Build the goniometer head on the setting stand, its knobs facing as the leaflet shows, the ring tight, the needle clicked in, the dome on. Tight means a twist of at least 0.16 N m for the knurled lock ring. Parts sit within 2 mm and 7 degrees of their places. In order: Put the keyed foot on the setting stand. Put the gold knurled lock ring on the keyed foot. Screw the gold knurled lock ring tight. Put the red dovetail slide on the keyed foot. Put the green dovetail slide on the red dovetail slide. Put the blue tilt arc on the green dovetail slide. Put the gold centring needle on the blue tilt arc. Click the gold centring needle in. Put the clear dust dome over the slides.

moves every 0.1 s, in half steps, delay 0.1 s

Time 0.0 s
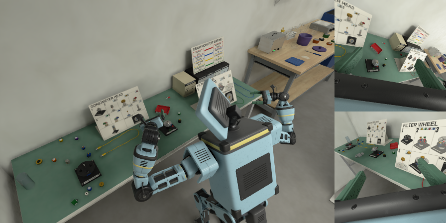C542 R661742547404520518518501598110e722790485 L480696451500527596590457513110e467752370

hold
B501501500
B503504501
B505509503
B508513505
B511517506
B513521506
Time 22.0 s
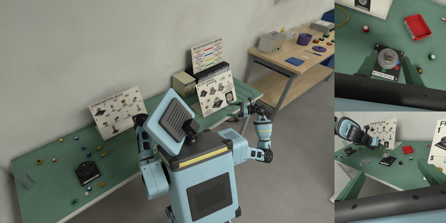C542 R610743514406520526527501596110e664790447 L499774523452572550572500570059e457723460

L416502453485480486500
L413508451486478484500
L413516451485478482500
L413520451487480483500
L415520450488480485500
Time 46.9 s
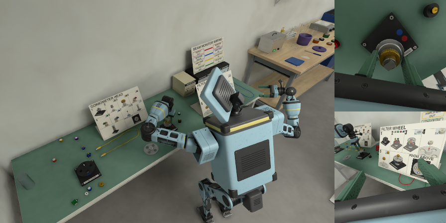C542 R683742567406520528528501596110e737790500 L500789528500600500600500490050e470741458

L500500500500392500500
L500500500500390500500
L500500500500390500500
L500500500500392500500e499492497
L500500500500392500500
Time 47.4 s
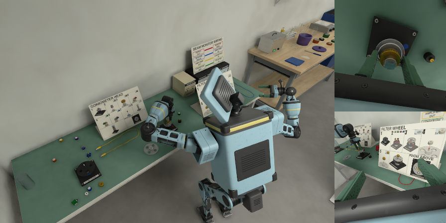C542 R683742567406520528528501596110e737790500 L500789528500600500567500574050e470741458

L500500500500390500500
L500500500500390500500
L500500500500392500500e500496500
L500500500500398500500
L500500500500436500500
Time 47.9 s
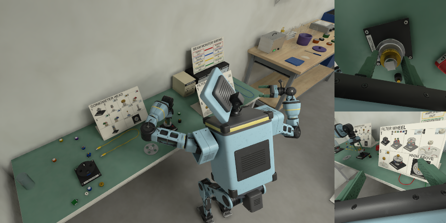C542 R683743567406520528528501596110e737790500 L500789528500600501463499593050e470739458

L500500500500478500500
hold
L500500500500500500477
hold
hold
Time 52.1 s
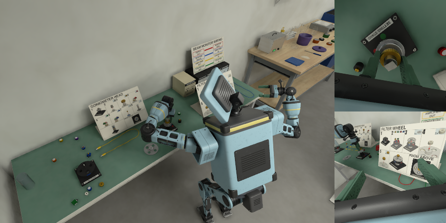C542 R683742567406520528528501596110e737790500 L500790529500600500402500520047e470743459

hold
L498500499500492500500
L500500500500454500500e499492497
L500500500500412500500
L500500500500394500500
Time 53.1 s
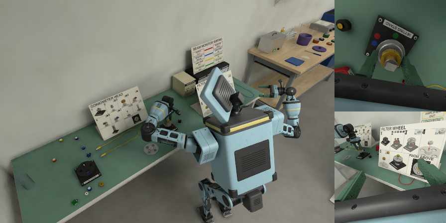C542 R683742567406520528528501596110e737790500 L500790529500600500443499418050e470742459

L500500500500390500500e499492497
L500500500500390500500
L500500500500390500500
L500502500500392500500
L498500499502392501500
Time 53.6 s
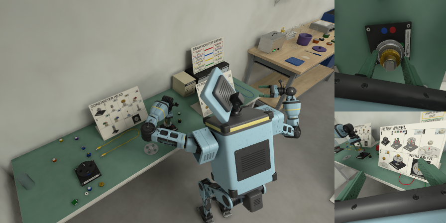C542 R683742567406520528528501596110e737790500 L500790529501600499543499410050e470741458

L500500500500390500500e499494497
L500500500500390500500
L500498500499392502500
L500500500500392500500
L500500500500392500500e499494497
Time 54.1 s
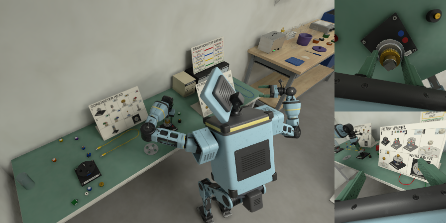C542 R683742567406520528528501596110e737790500 L500790528500600500600500490050e470741458

L500500500500390500500
L500500500500392500500
L500500500500392500500
L500500500499392502500e500492500
L500500500499390502500
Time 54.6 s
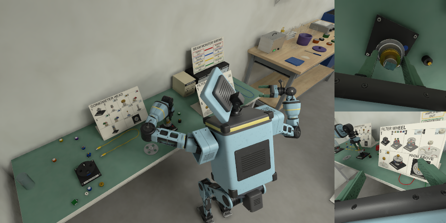C542 R683742567406520528528501596110e737790500 L500790528500600500551499586050e470740458

L502500501500390500500
L500500500500392500500
L500500500500400500500
L500500500500436500500
L500500500500476500500
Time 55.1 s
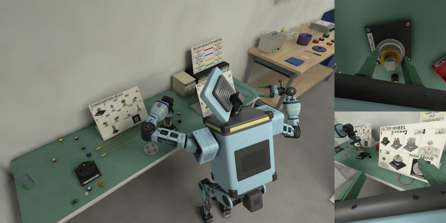C542 R683742567406520528528501596110e737790500 L500790529500600500458500591050e470740458

hold
L500500500500502500477
Le500494500
L500500500500500500500
hold
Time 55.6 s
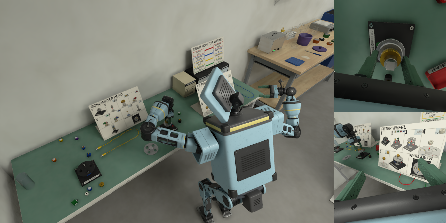C542 R683743567406520528528501596110e737790500 L500790529500600500454500589050e470739458

hold
hold
hold
hold
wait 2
L500500500500508500500
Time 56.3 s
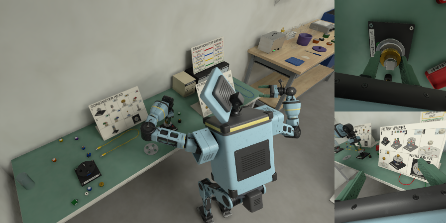C542 R683742567406520528528501596110e737790500 L500790529500600500454500589040e470739458

L500500500500546500500
L500500500500588500500
L500500500500606500500e500500500
L500500500500608500500
L500500500500608500500
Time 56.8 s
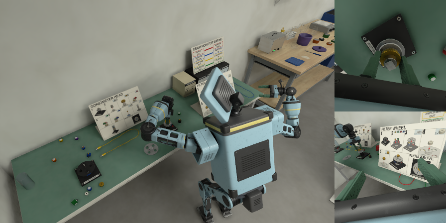C542 R683742567406520528528501596110e737790500 L500790528500600500527500596040e470740458

L500500500500610500500e500500500
L500500500500610500500
L500500500500610500500
L502500501500608500500
L501500503500608500500e501500503
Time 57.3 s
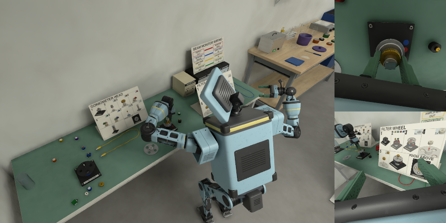C542 R683742567406520528528501596110e737790500 L500790528500600500597500526040e470741458

L501500503500610500500
L502500501500610500500
L502500501500610500500e500498500
L502500501500608500500
L503500502500610500500
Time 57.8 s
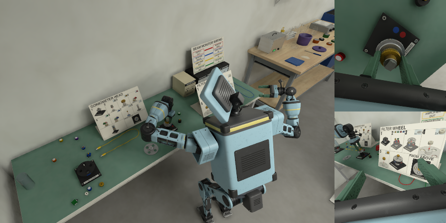C542 R683742567406520528528501596110e737790500 L499790528500600500578500438040e470741458

L503500502500610500500
L503500502500608500500e501500503
L503500502498610499500
L504500500498610499500
L504500500498610499500e500496500
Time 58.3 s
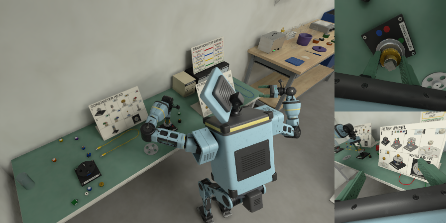C542 R683742567406520528528501596110e737790500 L499790529499600500476500403040e470742458

L504500500498610499500
L503500499498610499500
L503500499498610499500
L503500499498610499500
L503500499500610500500e500498500
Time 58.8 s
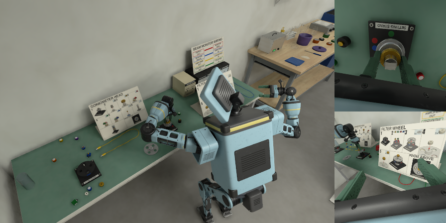C542 R683742568406520528528501596110e737790500 L499790529500600500404500471040e470742459

L503500499500602500500
L503500499500564500500
hold
hold
L501500498500500500500
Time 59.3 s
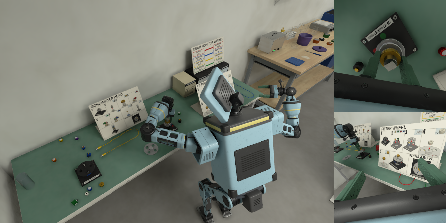C542 R683742568406520528528501596110e737790500 L500790529500600500402499520040e470742458

hold
L501500498500500500510
hold
hold
hold
L500500500500492500500
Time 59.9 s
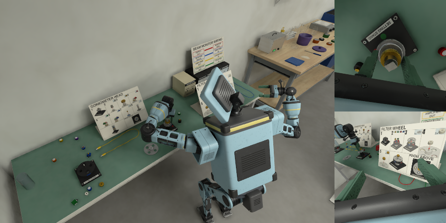C542 R683742567406520528528501596110e737790500 L500790528500600500402500520050e470742458

L500500500500454500500
L500500500500414500500
L500500500500396500500e500494500
L500500500500392500500
L500500500500392500500
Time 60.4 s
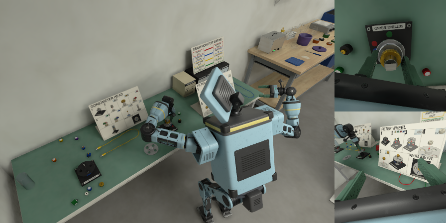C542 R683743567406520528528501596110e737790500 L500790528499600500414499449050e470742458

L500500500500392500500
L500500500500394500500e500496500
L500500500500392500500
L500500500500392500500
L500500500500394500500e500498500
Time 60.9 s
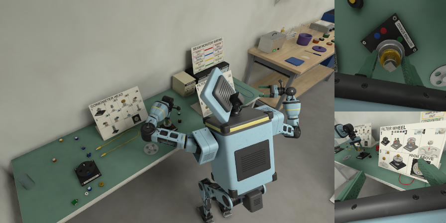C542 R683742567406520528528501596110e737790500 L500790528500600499499499400050e470742459

L500500500500392500500
L500500500500392500500e499494497
L500500500500392500500
L500498500502392501500
L500500500502394501500
